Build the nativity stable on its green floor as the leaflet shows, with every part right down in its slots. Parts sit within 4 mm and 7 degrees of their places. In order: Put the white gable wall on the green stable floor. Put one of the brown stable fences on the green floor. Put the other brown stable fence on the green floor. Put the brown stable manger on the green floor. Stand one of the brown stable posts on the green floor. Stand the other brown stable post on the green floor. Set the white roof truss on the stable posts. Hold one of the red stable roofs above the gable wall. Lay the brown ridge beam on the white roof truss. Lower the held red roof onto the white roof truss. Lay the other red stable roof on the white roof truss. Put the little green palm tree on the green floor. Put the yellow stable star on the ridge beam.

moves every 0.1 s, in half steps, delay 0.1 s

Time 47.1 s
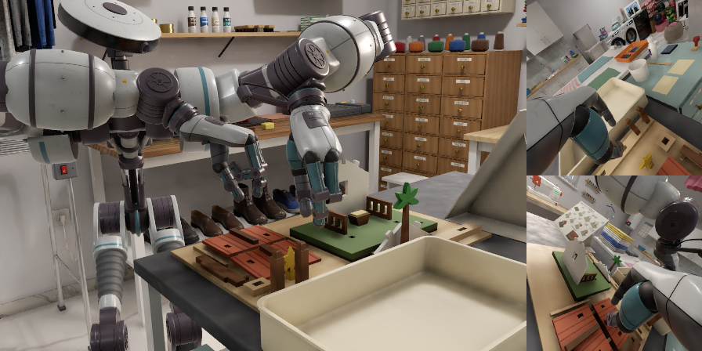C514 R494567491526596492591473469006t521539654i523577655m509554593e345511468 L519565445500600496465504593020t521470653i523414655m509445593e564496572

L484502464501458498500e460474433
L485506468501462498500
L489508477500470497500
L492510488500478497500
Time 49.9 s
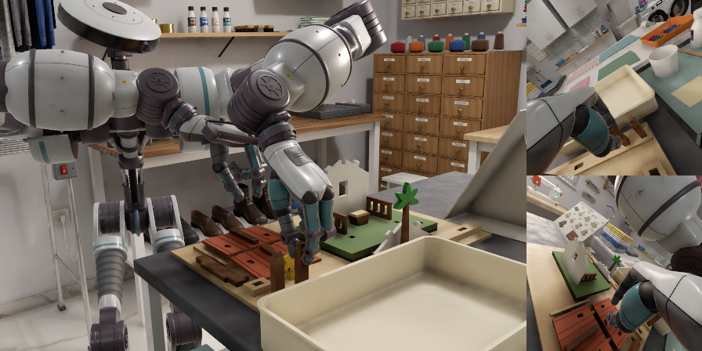C514 R494567491526596493591473469006t521539654i523577655m509554593e345511468 L515578436502600497436504577001t521458653i524427655m509446586e556494555

L500474500
L502462504m500500496
L507458514
L521462540500498500500m500500496e523498547
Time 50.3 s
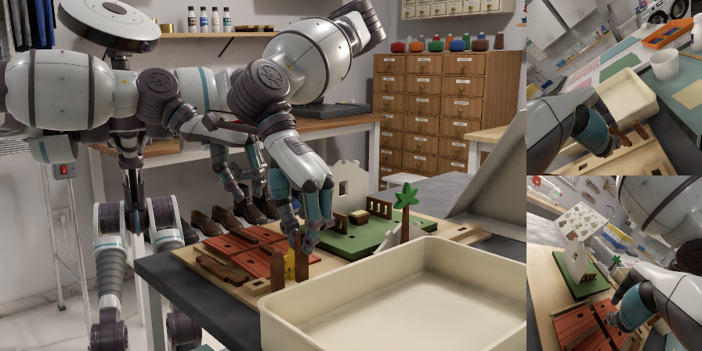C514 R494567491526596493591473469006t521539654i523577655m509554593e345511468 L516571437502600496436504577001t521458653i524427655m509446582e556492558

L537472570
L551482593500496500500
L556488603m500499498
L558494607503496500500
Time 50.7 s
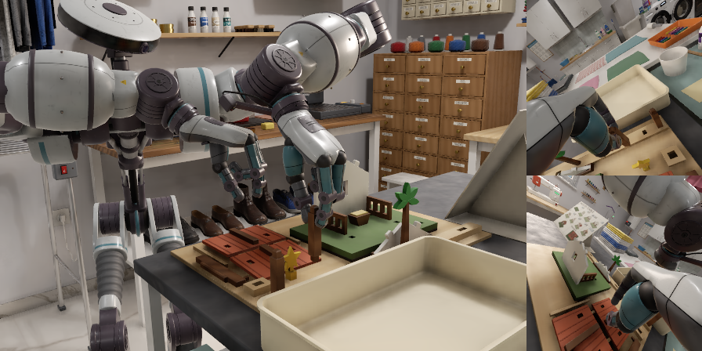C514 R494567491526596493591473469006t521539654i523577655m509554593e345511468 L525567454502600496435504576001t521458653i524427655m509445579e565495575

L556498606503496500500
L556502606503496500500e545558612
L556506606502496501500
L558510604
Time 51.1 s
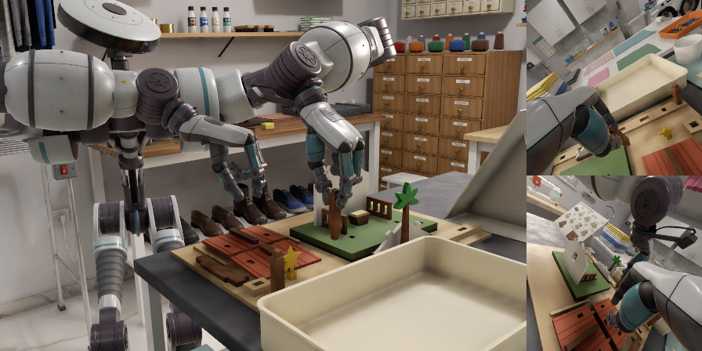C514 R494567491526596493591473469006t521539654i523577655m509554593e345511468 L536567475502600496433504574001t521458653i524427655m509444578e574506598

L553516597501496498500
L540524575
L524526548503498500500
L513518522
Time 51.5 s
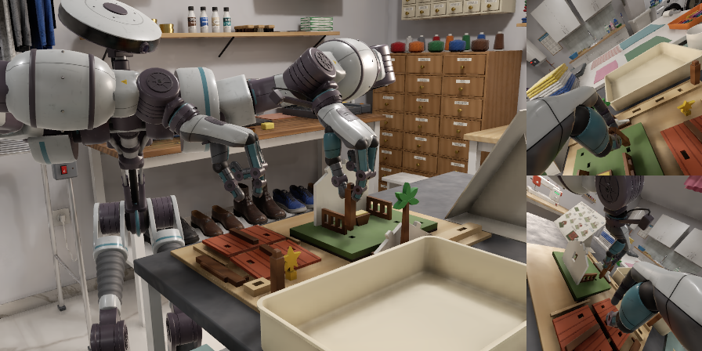C514 R494567491526596492591473469006t521539654i523577655m509554593e345511468 L544571491502600496431505573001t521458653i524427655m509444578e578520616

L503508505
hold
hold
hold
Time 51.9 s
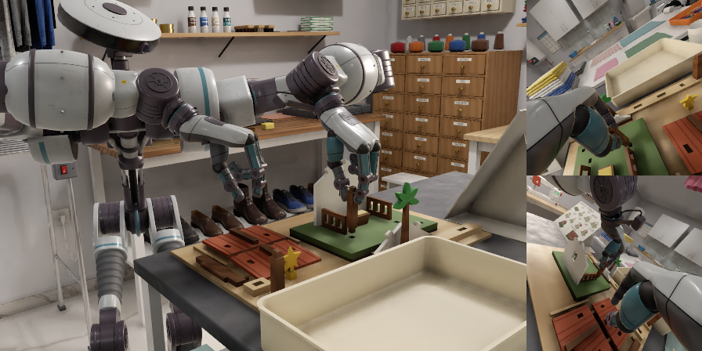C514 R494567491526596493591473469006t521539654i523577655m509554593e345511468 L545572491502600497431504573001t521458653i524427655m509444578e578521616

L500502500
L500508500
L500510500
L500512500
L501510498t503486496
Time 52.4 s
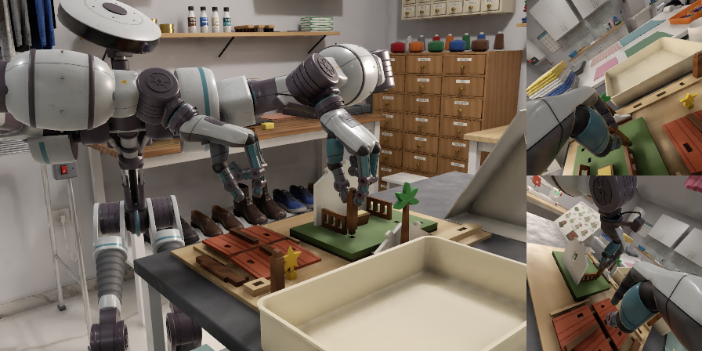C514 R494567491526596493591473469006t521539654i523577655m509554593e345511468 L545573491502600497431504573001t521458653i524427655m509444578e578521616

L500512500
L500510500
L500512500
L500510500
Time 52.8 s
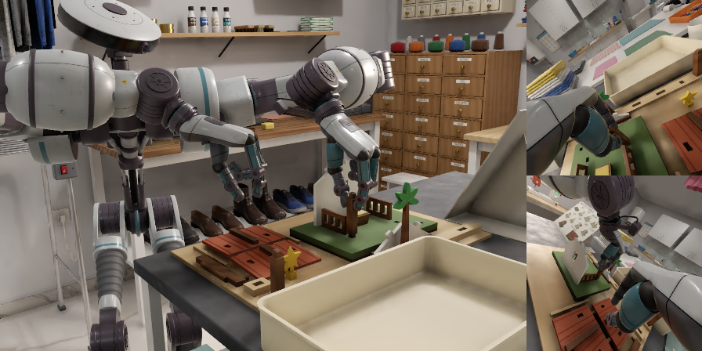C514 R494567491526596492591473469006t521539654i523577655m509554593e345511468 L545575491502600497431504573002t521458653i524427655m509444578e579522616

L500512500
L500508500
hold
hold
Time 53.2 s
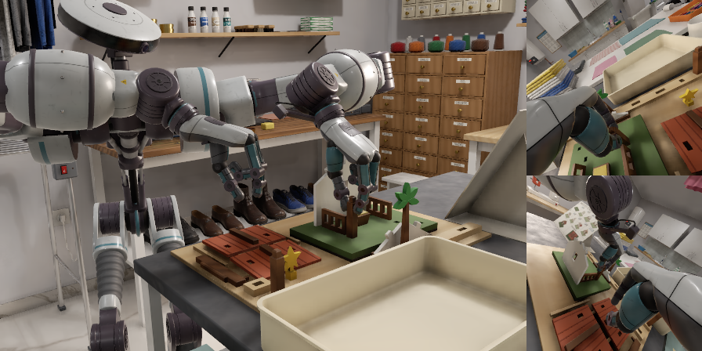C514 R494567491526596492591473469006t521539654i523577655m509554593e345511468 L545577491502600497431504573002t521458653i524427655m509444578e579522616

hold
Lt501493498i501507498
L500502500t500499500i500501500
Lt500501500i500499500
hold
Lt500501500i500499500
L500496500t500501500i500499500
L500486500t500505500i499495500m500500501
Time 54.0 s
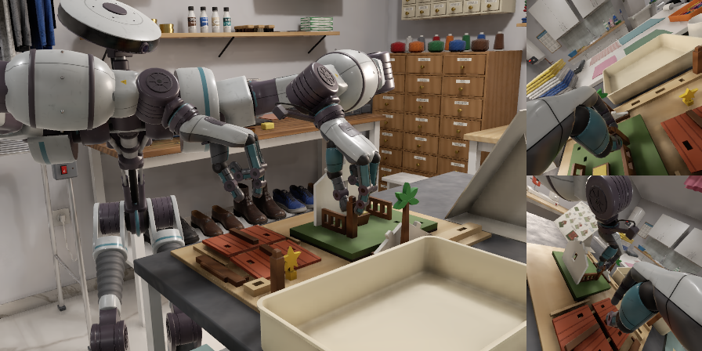C514 R494567491526596493591473469006t521539654i523577655m509554593e345511468 L545577491502600497431504573005t521460653i524425655m509444578e579522616

L500474500t501509500i499490500m500500502
L500462500i499491500m500501508
L498456499500502500500t500504500i499495500m500501506
L491462486500512500500m500502510
